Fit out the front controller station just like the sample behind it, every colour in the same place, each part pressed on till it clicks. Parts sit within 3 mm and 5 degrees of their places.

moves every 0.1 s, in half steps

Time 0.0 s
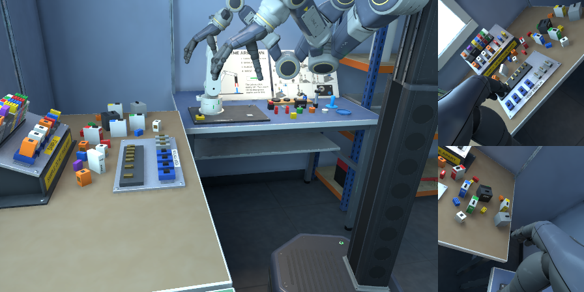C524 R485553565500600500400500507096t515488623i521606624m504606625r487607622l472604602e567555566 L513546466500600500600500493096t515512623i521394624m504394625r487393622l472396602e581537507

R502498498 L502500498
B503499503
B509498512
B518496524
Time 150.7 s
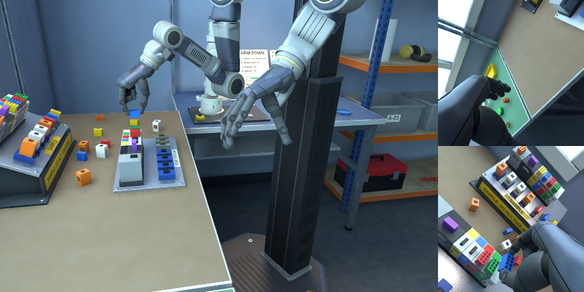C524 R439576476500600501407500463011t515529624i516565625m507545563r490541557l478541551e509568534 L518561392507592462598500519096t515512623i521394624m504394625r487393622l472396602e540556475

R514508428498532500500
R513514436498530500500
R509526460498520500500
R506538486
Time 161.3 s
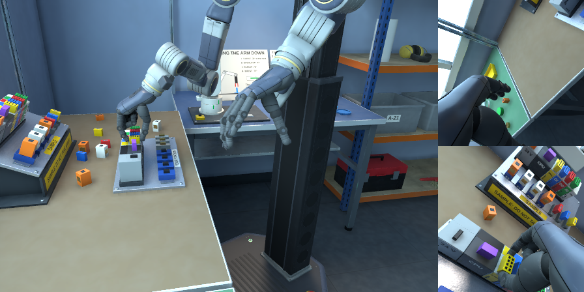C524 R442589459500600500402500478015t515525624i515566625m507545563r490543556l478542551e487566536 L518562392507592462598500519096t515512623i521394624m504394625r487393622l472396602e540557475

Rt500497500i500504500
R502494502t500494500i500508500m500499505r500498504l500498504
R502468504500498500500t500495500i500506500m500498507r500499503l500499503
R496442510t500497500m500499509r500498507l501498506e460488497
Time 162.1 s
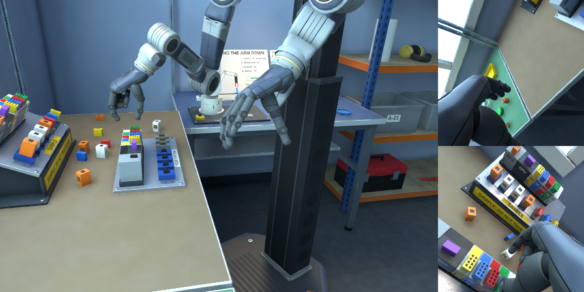C524 R434577472500600500404500472024t515519624i515573625m506544573r490541564l478540557e490566540 L518561392507592462598500519096t515512623i521394624m504394625r487393622l472396602e540556475

R448496593500490500500m500500501
R448500593500488500500r500499501l501500501
R448500591502488502500r500499501
R446500593502488502500r500499501
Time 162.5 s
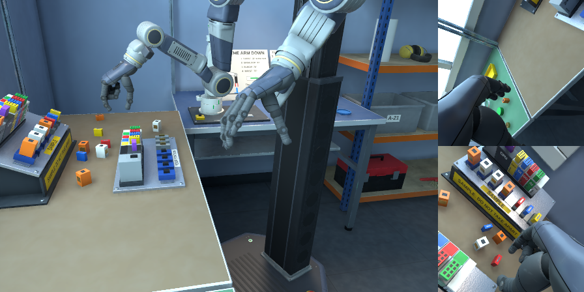C524 R422577493500600500407500463024t515520624i515574625m506543574r490541565l479540559e500567541 L518561392507592462598500519096t515512623i521394624m504394625r487393622l472396602e540556475

R448500593500488500500l500499501e481492534
R448498593500490500500e473488547
R448500595500490500500e471486549
R448502593500488500500e471482549
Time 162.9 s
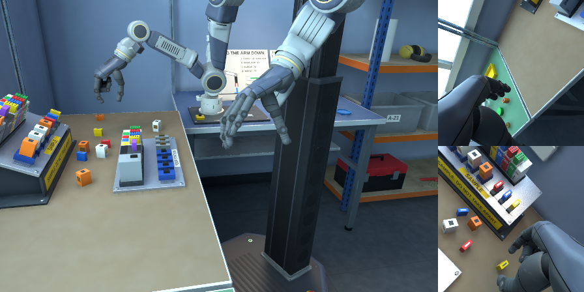C524 R410577514500600500411500455024t515520624i515574625m506543574r490540566l479539560e495565550 L518561393507592462598500519096t515512623i521394624m504394625r487393622l472396602e540556475

R450504591500488502500e471480551
R450508591500490502500
R450514591500490500500
R450516587500490500500
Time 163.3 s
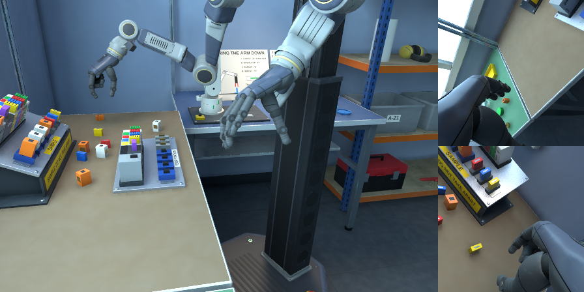C524 R398579534500600499415500448024t515520624i515574625m506543574r490540566l479539560e488560561 L518561393507592462598500519096t515512623i521394624m504394625r487393622l472396602e540557475

R456522579500490502500
R461528569502492502500
R467532559502494500500
R473538551500494502500e482480520
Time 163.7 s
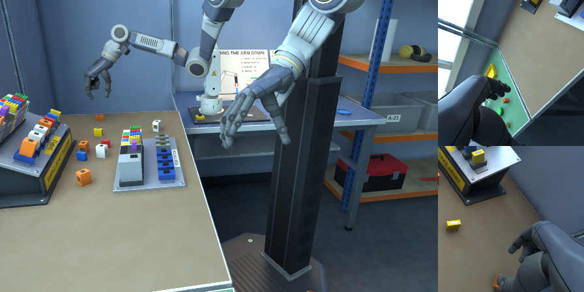C524 R389586550501600500419500442024t515520624i515574625m506543574r490540566l479539560e482554567 L518561393507592462598500519096t515512623i521394624m504394625r487393622l472396602e540557475

R479546540500494502500
R485554532
R492554518
R498546508
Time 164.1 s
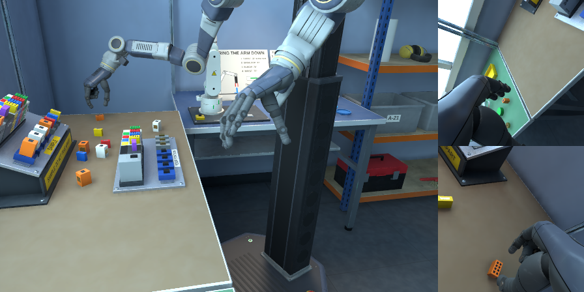C524 R384597557500600500420500440024t515520624i515574625m506543574r490540566l479539560e479552568 L518561393507592462598500519096t515512623i521394624m504394625r487393622l472396602e540556475

R502528502
hold
hold
hold
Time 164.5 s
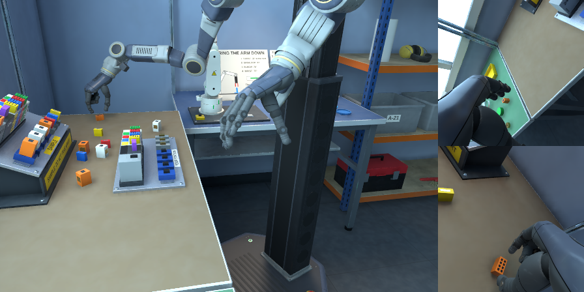C524 R384601557500600500420500440024t515520624i515574625m506543574r490540566l479539560e479553567 L518561393507592462598500519096t515512623i521394624m504394625r487393622l472396602e540556475

R502498500500498500500
R502500500
R502510498
R502522498t500504500i500497500
